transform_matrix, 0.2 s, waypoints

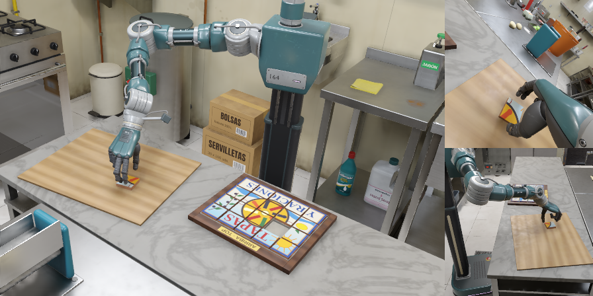R 508 -356 51, 0 1 -100, 100 1 0, 63, tips 15 8 124, 23 85 125, 6 86 125, -10 41 66, -21 39 60. Base. Camera 1572 273 897, -82 -26 -52, -34 94 6
matrix: -0.014 1.000 0.001 0.508 1.000 0.014 0.009 -0.356 0.009 0.001 -1.000 0.051; gripper: 0.063; thumb: 0.015 0.008 0.124; index: 0.023 0.085 0.125; middle: 0.006 0.086 0.125; ring: -0.010 0.041 0.066; little: -0.021 0.039 0.060
base: 0.000 0.000 0.000

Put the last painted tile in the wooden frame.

matrix: 0.012 1.000 0.003 0.508 1.000 -0.012 0.001 -0.362 0.001 0.003 -1.000 0.044; index: 0.023 0.086 0.125
